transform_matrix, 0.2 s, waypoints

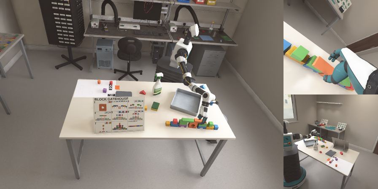R 461 -769 93, -17 -8 -98, 37 -93 1, 56, tips 15 8 125, 24 79 125, 6 80 126, -10 41 60, -21 40 55. Base. Camera 364 -2046 1256, -27 72 -63, 90 43 10
matrix: 0.913 0.370 -0.173 0.461 0.361 -0.929 -0.080 -0.769 -0.190 0.010 -0.982 0.093; gripper: 0.056; thumb: 0.015 0.008 0.125; index: 0.024 0.079 0.125; middle: 0.006 0.080 0.126; ring: -0.010 0.041 0.060; little: -0.021 0.040 0.055
base: 0.000 0.000 0.000

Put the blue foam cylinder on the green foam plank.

matrix: 0.913 0.370 -0.173 0.461 0.361 -0.929 -0.080 -0.770 -0.190 0.010 -0.982 0.100; gripper: 0.051; thumb: 0.015 0.014 0.125; index: 0.024 0.080 0.125; middle: 0.006 0.080 0.125; ring: -0.010 0.041 0.063; little: -0.021 0.039 0.058
